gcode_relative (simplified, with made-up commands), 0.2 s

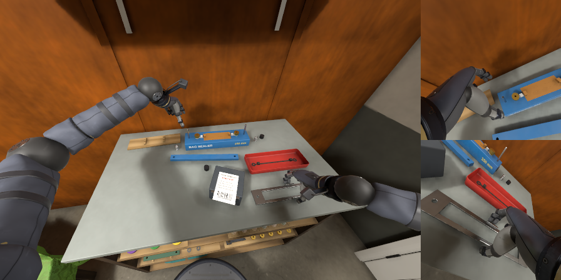R 407 -332 16, 0 0 -100, 99 15 0, 69, tips 15 5 124, 24 88 125, 6 90 125, -10 40 66, -22 39 59. L 678 131 179, 3 -30 -95, -99 -15 1, 88, tips 15 4 124, 23 -98 125, 7 -99 125, -10 -40 66, -22 -39 60. Base. Head 0 43. Camera 133 0 547, 73 0 -68, 0 -100 0

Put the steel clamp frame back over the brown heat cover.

T1 G91 G1 X0.0 Y0.0 Z0.0 A0.0 B0.0 C0.0 S59.6
T1 M100 (thumb) 0.0 1.8 0.0
T1 M100 (index) 0.0 -3.7 0.0
T1 M100 (middle) 0.0 -2.8 0.0
